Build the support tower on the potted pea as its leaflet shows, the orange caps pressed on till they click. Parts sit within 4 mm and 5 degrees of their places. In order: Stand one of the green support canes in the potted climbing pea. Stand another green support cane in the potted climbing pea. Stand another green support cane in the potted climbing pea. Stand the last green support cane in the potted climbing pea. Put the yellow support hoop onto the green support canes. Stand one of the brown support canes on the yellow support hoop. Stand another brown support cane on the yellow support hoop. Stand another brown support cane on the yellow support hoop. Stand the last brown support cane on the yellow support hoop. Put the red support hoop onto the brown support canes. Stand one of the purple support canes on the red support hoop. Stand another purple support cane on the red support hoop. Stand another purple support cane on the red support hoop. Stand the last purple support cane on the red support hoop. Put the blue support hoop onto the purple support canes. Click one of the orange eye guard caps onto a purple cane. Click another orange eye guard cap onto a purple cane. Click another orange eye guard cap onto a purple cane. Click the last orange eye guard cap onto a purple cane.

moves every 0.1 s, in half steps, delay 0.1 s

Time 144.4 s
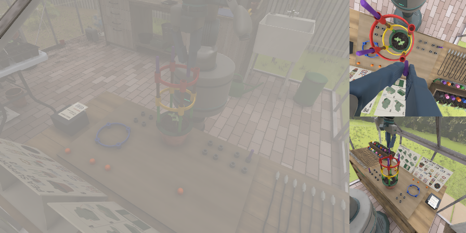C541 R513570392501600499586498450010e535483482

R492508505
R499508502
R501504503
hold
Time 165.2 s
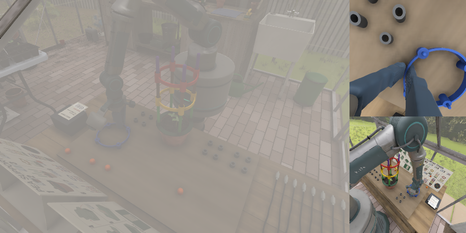C541 R440673427500600500475500403005e474524454

hold
hold
hold
R502472501502498501500
R502444501502494501500
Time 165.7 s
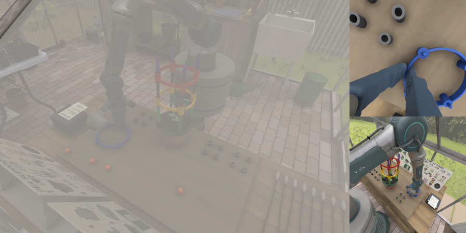C541 R440673427500600500475499403005e474524454

R503422502500490500500
R503412502498486499500
R502400501498478499500
R503394502500472500500
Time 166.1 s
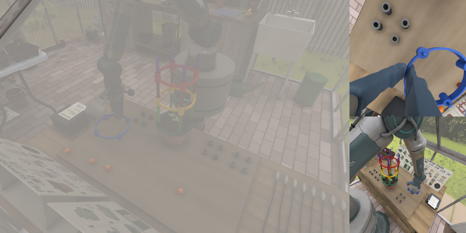C541 R440656427499600499484499401005e481513459

R505390503501472498500
R505390503501472498500
R505390503500470500500
R507390504500470500500
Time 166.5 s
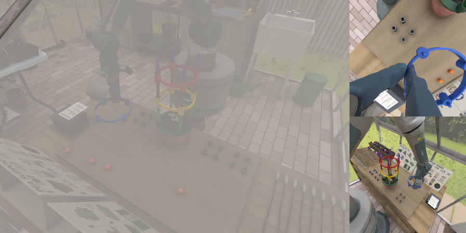C541 R440632428499600499507499400005e492500468

R508390505501472498500
R509392508501472498500
R511392509500470500500
R514392511498470499500
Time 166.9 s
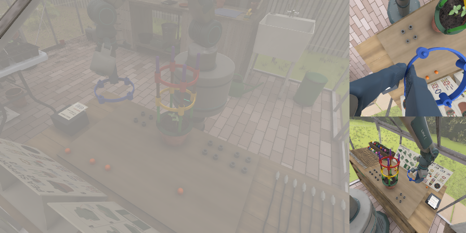C541 R442608430499600499529500404005e504491477

R520394517499472497500
R524398522501472498500
R534412532501472498500
R547428542500474500500
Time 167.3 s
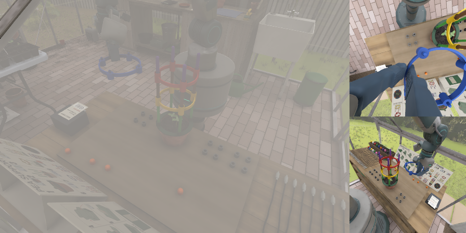C541 R446586434499600499550499413005e515485486

R563446553500474500500
R577456557501472498500
R581458545501472498500
R577458524501474498500
